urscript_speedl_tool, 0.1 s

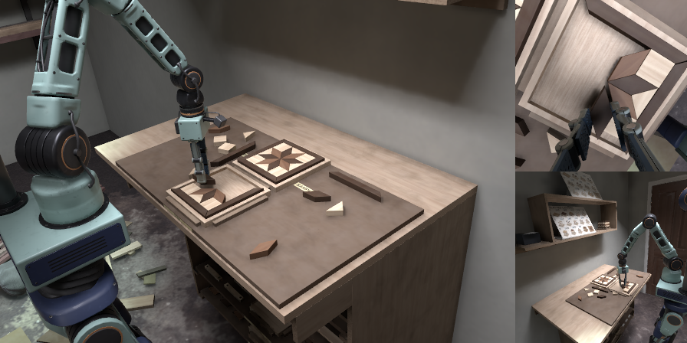R -220 653 1149, -1 100 -1, -13 -1 -99, 30. Base. Camera 736, -5 50 86, 100 10 0

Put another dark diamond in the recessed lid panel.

speedl(in_tool([0.006, 0.008, 0.001, 0.03, 0.02, 0.04]), a=5)
rq_move(217)
set_base([0.000, 0.000, 0.00])
